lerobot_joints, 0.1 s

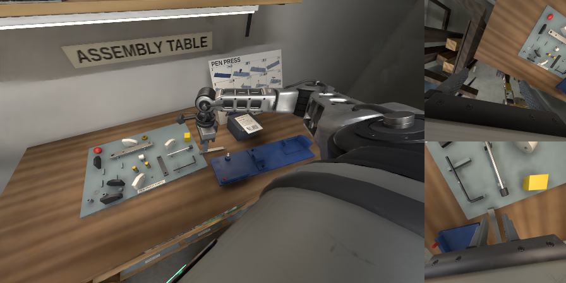R joints 56 57 -70 105 -107 81 -24, 421 -255 901, 3 8 -100, 93 -36 0, 30. L joints -26 134 36 81 128 -97 17, 437 362 1250, 0 0 -100, 0 -100 0, 110. Torso joints 474. Base. Head -38 48. Camera 102 -49 1345, 53 -41 -74, -62 -79 0
{"right_j1.pos": 56.3, "right_j2.pos": 57.4, "right_j3.pos": -70.0, "right_j4.pos": 105.3, "right_j5.pos": -107.2, "right_j6.pos": 81.5, "right_j7.pos": -23.5, "right_grip.pos": 28, "left_j1.pos": -26.5, "left_j2.pos": 133.6, "left_j3.pos": 36.3, "left_j4.pos": 80.9, "left_j5.pos": 127.6, "left_j6.pos": -96.9, "left_j7.pos": 16.9, "left_grip.pos": 100, "t1.pos": 474.1, "forward.pos": 0.0, "left.pos": 0.0, "turn_left.pos": 0.0, "pan.pos": -38.1, "tilt.pos": 48.0}

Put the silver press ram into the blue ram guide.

{"right_j1.pos": 54.3, "right_j2.pos": 57.6, "right_j3.pos": -70.8, "right_j4.pos": 105.5, "right_j5.pos": -108.8, "right_j6.pos": 79.3, "right_j7.pos": -23.4, "right_grip.pos": 28, "left_j1.pos": -26.5, "left_j2.pos": 133.6, "left_j3.pos": 36.3, "left_j4.pos": 80.9, "left_j5.pos": 127.6, "left_j6.pos": -96.9, "left_j7.pos": 16.9, "left_grip.pos": 100, "t1.pos": 474.1, "forward.pos": 0.0, "left.pos": 0.0, "turn_left.pos": 0.0, "pan.pos": -38.1, "tilt.pos": 48.0}
